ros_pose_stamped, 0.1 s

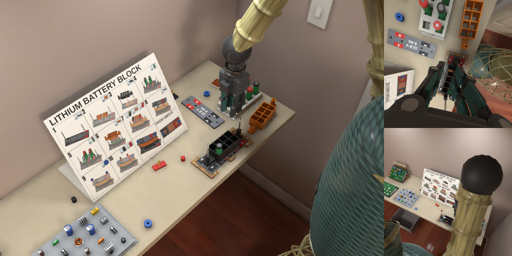R 526 -236 1000, -1 1 -100, -94 34 1, 26. Camera 238 683 1964, 28 -60 -75, -91 -42 0
pose: {position: {x: 0.5265, y: -0.2355, z: 1.0002}, orientation: {x: 0.575, y: -0.818, z: -0.004, w: 0.001}}
gripper: {position: 0.0261}

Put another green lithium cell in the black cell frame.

pose: {position: {x: 0.5291, y: -0.2888, z: 0.9980}, orientation: {x: 0.579, y: -0.815, z: 0.000, w: 0.002}}
